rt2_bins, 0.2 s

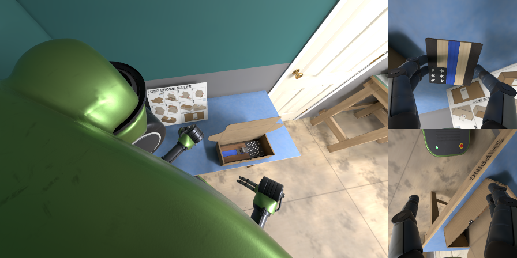R 290 -193 981, 5 28 -96, -2 96 28, 126, tips 0 -75 145, 12 74 146, -12 74 147. L 298 268 974, 15 -1 -99, -16 99 -3, 84, tips 0 50 145, 12 -51 146, -12 -52 146. Base. Camera 77 39 1778, 34 28 -90, 64 -77 0

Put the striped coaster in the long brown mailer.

0 128 128 128 128 128 128 0 128 128 128 128 128 128 128 128 128 126 86 132 130 127 85 114 128 128 128 128 128 128 128 128 128 128 128 128
